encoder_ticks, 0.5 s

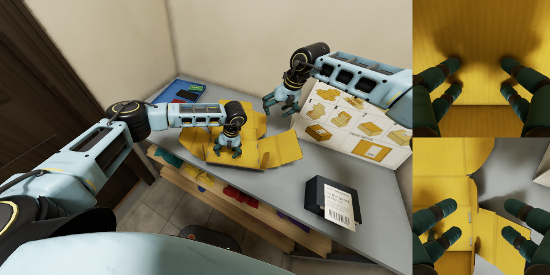R joints 104 25 -107 65 -78 78 -56, 614 -159 980, 15 1 -99, 8 -100 0, 49, tips 19 -33 123, 19 32 122, -19 32 122, -19 -32 122. L joints 77 15 -91 84 -102 84 -17, 467 6 838, 0 0 -100, 7 -100 0, 46, tips 19 30 131, 19 -32 131, -19 -33 131, -19 33 132. Torso joints 667. Base. Head 14 52. Camera 124 17 1360, 60 14 -79, 23 -97 0
3237,2330,829,2790,1155,2940,1413,49,19,-33,123,19,32,122,-19,32,122,-19,-32,122,2922,2219,1017,3001,887,3009,1858,46,19,30,131,19,-32,131,-19,-33,131,-19,33,132,667,0,0,2048,2202,2637

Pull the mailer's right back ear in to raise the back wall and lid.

3235,2326,830,2781,1157,2942,1408,111,19,-65,131,19,66,131,-19,66,131,-19,-66,131,2913,2216,1009,2992,879,2999,1856,54,18,35,131,19,-35,131,-19,-26,132,-19,28,132,666,0,0,2048,2202,2637
